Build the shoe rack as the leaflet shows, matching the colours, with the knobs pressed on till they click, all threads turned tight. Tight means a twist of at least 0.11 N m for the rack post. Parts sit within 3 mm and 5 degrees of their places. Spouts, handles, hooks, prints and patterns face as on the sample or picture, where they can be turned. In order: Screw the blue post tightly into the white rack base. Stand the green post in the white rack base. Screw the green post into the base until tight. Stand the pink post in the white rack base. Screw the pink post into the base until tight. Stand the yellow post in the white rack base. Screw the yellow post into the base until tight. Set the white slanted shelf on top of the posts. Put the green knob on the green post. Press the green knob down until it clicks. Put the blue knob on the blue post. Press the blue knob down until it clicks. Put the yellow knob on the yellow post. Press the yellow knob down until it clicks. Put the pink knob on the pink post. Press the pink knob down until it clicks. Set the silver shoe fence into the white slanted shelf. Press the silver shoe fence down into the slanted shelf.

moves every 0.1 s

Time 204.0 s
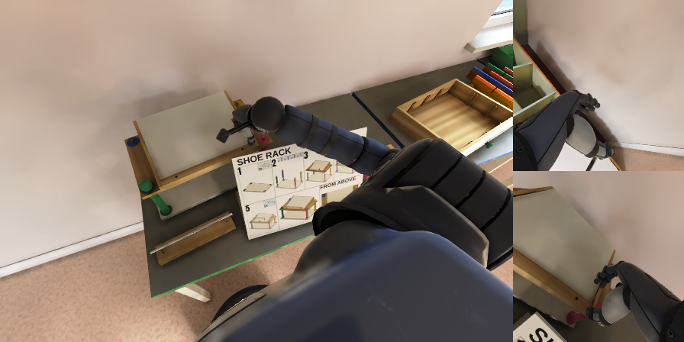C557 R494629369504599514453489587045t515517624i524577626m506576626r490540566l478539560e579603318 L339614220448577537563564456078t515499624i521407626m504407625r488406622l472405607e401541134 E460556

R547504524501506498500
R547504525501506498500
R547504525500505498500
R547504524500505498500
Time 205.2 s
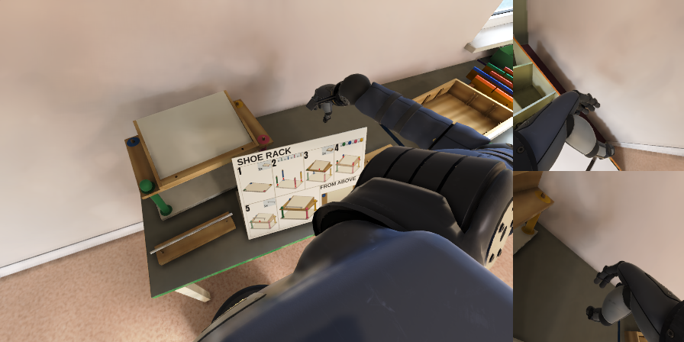C557 R558634398515598514473490596045t515517624i524577626m506576626r490540566l478539560e606583303 L339614220448577537563564456078t515499624i521407626m504407625r488406622l472405607e401541134 E460556

R551506514500505498500
R552506510500505498500
R551507501501505498500
R549508490501505498500
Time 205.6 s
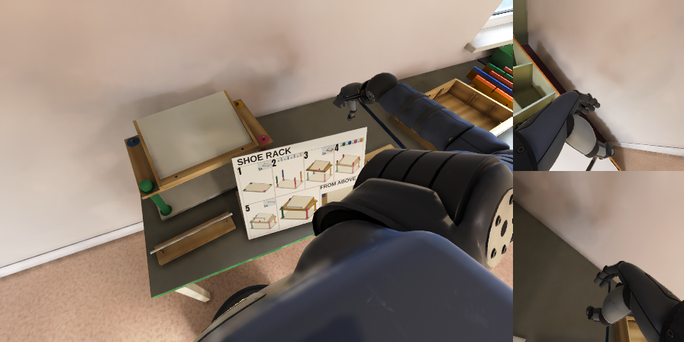C557 R579636402518598513479491597045t515517624i524577626m506576626r490540566l478539560e608583298 L339614220448577537563564456078t515499624i521407626m504407625r488406622l472405607e401541134 E460556

R547509480500504498500e509501472
R545509474500504498500e509500468
R543509471500505498500e505507465
R542509469500505498500e499516463
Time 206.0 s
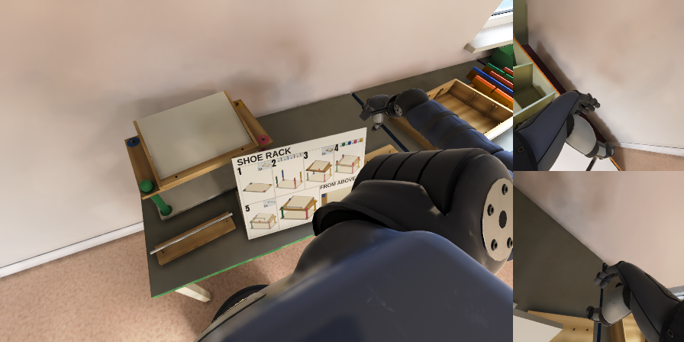C557 R602641391521597512487491599045t515517624i524577626m506576626r490540566l478539560e611585284 L339614220447576537563564456078t515499624i521407626m504407625r488406622l472405607e401541134 E460556

R542511470500505498500e497516465
R542513470500505498500e494516468
R538520473500504498500e491517474
R532532477500504499500e491516483
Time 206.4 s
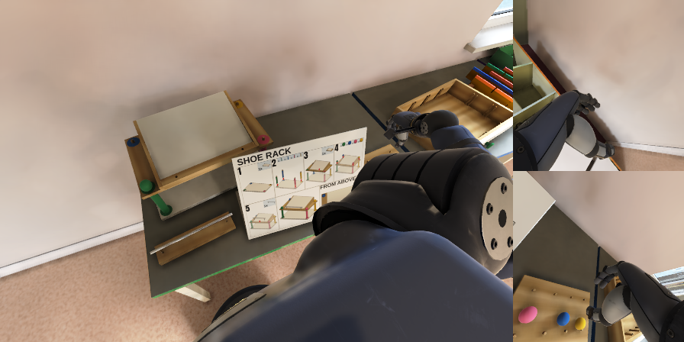C557 R620647378525596511493491599045t515517624i524577626m506576626r490540566l478539560e609592270 L339614220448576537563564456078t515499624i521407626m504407625r488406622l472405607e401541134 E460556

R523541484500505499500
R514546491499504498500
R506541496499503498500
R502531498500502499500
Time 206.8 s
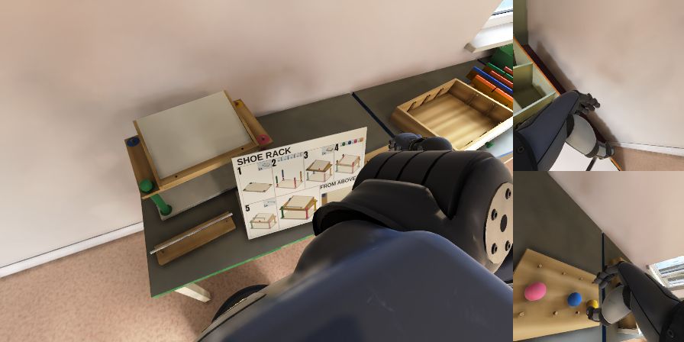C557 R627666373527596508499492600045t515517624i524577626m506576626r490540566l478539560e604599269 L339613220448577537563564456078t515499624i521407626m504407625r488406622l472405607e401541134 E460556

R500518499
R500507499
hold
hold
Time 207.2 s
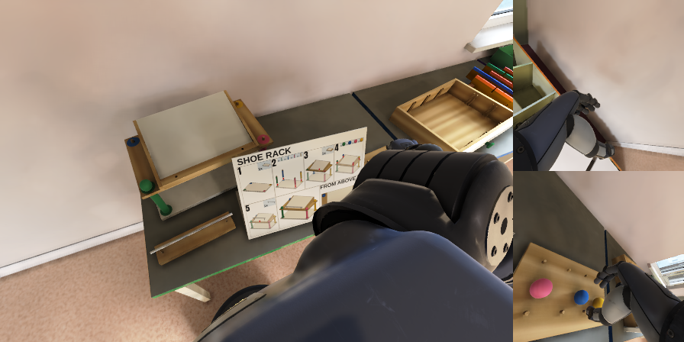C557 R627670373527596508500491600045t515517624i524577626m506576626r490540566l478539560e602601270 L339613220448576537563564456078t515499624i521407626m504407625r488406622l472405607e401541134 E460556

hold
hold
R500506500
R500514500
R500519501
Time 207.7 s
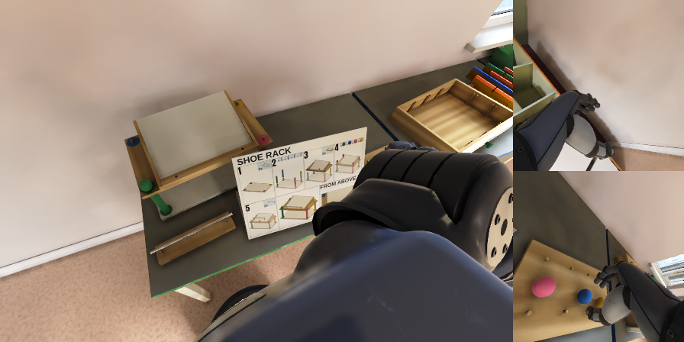C557 R627674373527596508500491600045t515517624i524577626m506576626r490540566l478539560e602602271 L339614220448576537563564456078t515499624i521407626m504407625r488406622l472405607e401541134 E460556

R500520501
R500517500
R500514500
R500507500
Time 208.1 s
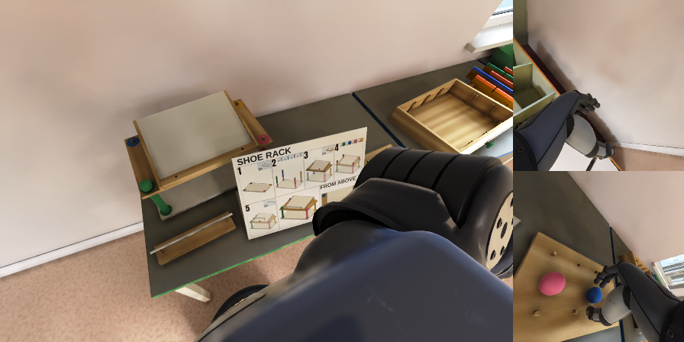C557 R627682373527596508500492600045t515517624i524577626m506576626r490540566l478539560e600604274 L339613220448577537563564456078t515499624i521407626m504407625r488406622l472405607e401541134 E460556

R500502500500501500500
hold
hold
Rt500504500i500496500m500495500
Rt500512500i500488500m500487500
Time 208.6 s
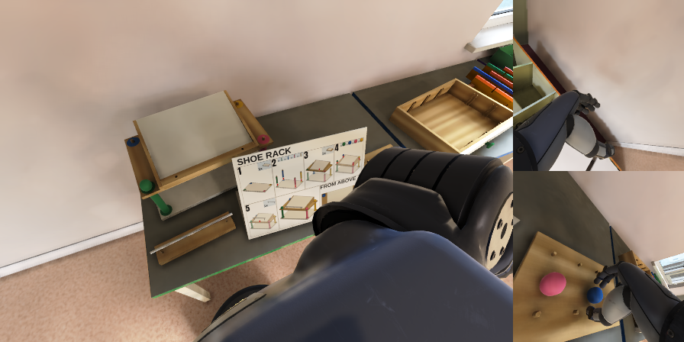C557 R627682373527596508501491600043t515517624i524576626m506575626r490540566l478539560e599605274 L339613220448577537563564456078t515499624i521407626m504407625r488406622l472405607e401541134 E460556

Rt500512500i500488500
Rt500510500i500494500m500494500
Rt500500499m500498499
Rt500505498i499497499m500496498r500500499l501500499
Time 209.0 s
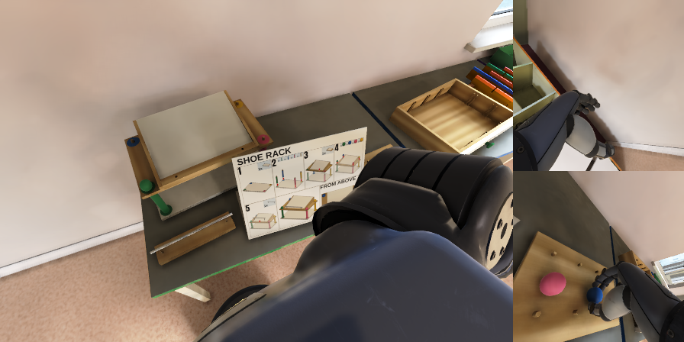C557 R627681373528596508501491600027t515525625i524567626m506567626r490540566l478539560e599605274 L339614220448577537563564456078t515499624i521407626m504407625r488406622l472405607e401541134 E460556

Rt501511497i499494498m500493497r500500497l501500497
Rt501514496i499493498m500493497
R500499500t501514497r500500497l501500497
R500492500r500500497l501500497
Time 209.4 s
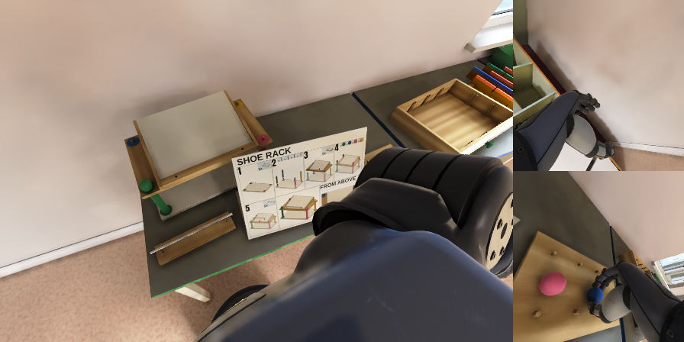C557 R627682373527596508501491600025t515526624i524566625m506565625r491540563l479539557e599605274 L339613220448577537563564456078t515499624i521407626m504407625r488406622l472405607e401541134 E460556

R500485500
R500483500r499500497l500500498
R500485500r499500497l500500498
R500491500
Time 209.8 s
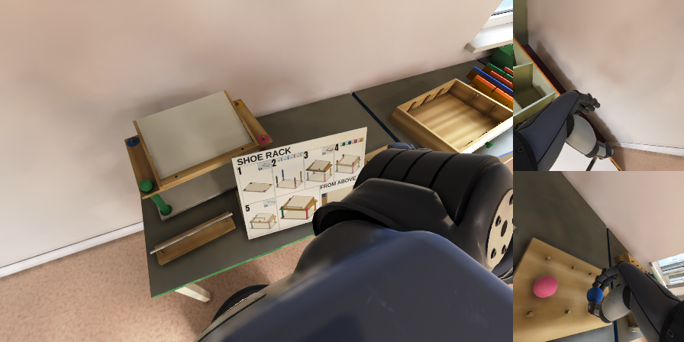C557 R627675373528596508501491600025t515525624i524566625m506565625r490540559l479539554e601603272 L339613220448576537563564456078t515499624i521407626m504407625r488406622l472405607e401541134 E460556

hold
Rr500501498l500501499
hold
R500498500
R499489500m500494498r500501499l500501499
